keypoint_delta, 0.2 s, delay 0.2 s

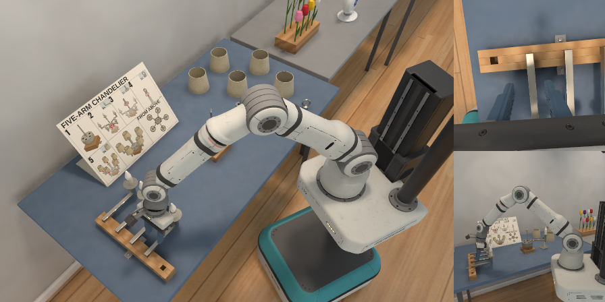R -250 1040 467, -17 96 -22, -79 0 61, 42. Base. Camera 1157, -2 79 61, 100 2 0

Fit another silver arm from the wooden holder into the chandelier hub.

R500525500499499500499499500 B500500500
